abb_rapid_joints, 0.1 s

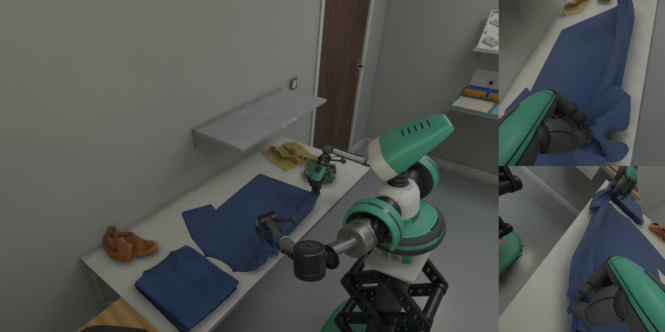R joints 47 48 -33 95 92 -89 -59, 478 -205 74, -3 -1 -100, 0 100 -1, 0, tips 15 37 125, 16 53 126, 6 45 63, -10 43 56, -22 42 51. L joints -30 103 25 119 103 -39 -15, 446 259 96, -4 0 -100, -71 71 3, 0, tips 16 -43 125, 22 -58 126, 5 -55 126, -12 -49 122, -27 -83 110. Torso joints 228. Base. Camera -223 1165 1170, 55 -65 -53, -77 -64 -2
T_ROB_R: MoveAbsJ [46.9,48.0,-32.7,95.2,91.8,-88.5,-59.4], vmax, fine, tool0;
T_ROB_R: g_MoveTo 0.0;
T_ROB_R: Set_thumb [14.9,37.4,125.0];
T_ROB_R: Set_index [16.4,52.5,125.9];
T_ROB_R: Set_middle [6.3,45.0,62.9];
T_ROB_R: Set_ring [-9.8,42.7,55.6];
T_ROB_R: Set_little [-22.0,41.9,50.6];
T_ROB_L: MoveAbsJ [-29.7,102.7,24.6,119.5,102.6,-38.6,-14.8], vmax, fine, tool0;
T_ROB_L: g_MoveTo 0.0;
T_ROB_L: Set_thumb [15.6,-43.1,125.2];
T_ROB_L: Set_index [21.7,-57.7,125.9];
T_ROB_L: Set_middle [4.7,-55.4,126.3];
T_ROB_L: Set_ring [-12.2,-49.0,122.0];
T_ROB_L: Set_little [-27.3,-83.1,109.7];
Set_torso [228.5];
Set_base [0.0,0.0,0.0];

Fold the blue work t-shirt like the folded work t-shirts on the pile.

T_ROB_R: MoveAbsJ [52.7,44.0,-34.4,88.1,91.0,-91.9,-57.7], vmax, fine, tool0;
T_ROB_R: Set_thumb [17.0,57.2,117.6];
T_ROB_R: Set_index [20.3,32.1,117.1];
T_ROB_R: Set_middle [6.3,44.5,63.2];
T_ROB_R: Set_ring [-10.3,43.3,55.8];
T_ROB_R: Set_little [-21.4,41.1,51.3];
T_ROB_L: MoveAbsJ [-33.6,108.0,27.8,114.5,110.8,-39.0,-18.6], vmax, fine, tool0;
T_ROB_L: Set_thumb [21.4,-88.4,96.5];
T_ROB_L: Set_index [19.8,-32.3,113.6];
T_ROB_L: Set_middle [5.3,-40.2,118.1];
Set_base [-0.1,0.0,0.0];
